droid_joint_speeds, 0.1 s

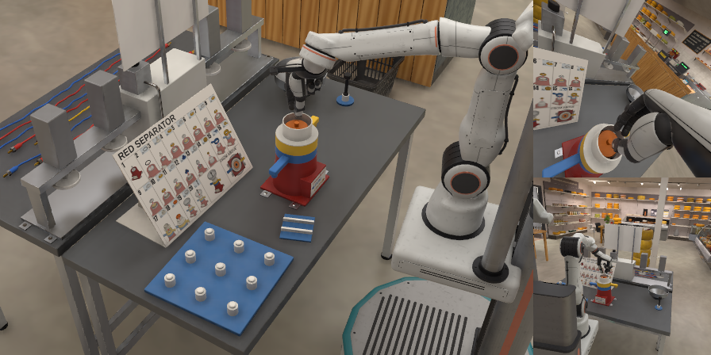R joints -8 -8 112 -60 76 59, 542 -49 1048, 1 -1 -100, 53 -85 2, 13, tips 21 49 177, 33 84 178, 9 84 178, -14 57 94, -30 55 84. Torso joints 424. Base. Camera 53 1395 2086, 28 -71 -65, -93 -37 0

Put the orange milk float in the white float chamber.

[-0.04, 0.02, -0.02, -0.01, 0.03, 0.02, 0.90, 0.000, 0.000, 0.000, 0.000, 0.000, 0.000, 0.000, 0.000, 0.000, 0.000, 0.000, 0.000, 0.000, 0.000, 0.000, 0.000, 0.000, 0.000, 0.00]
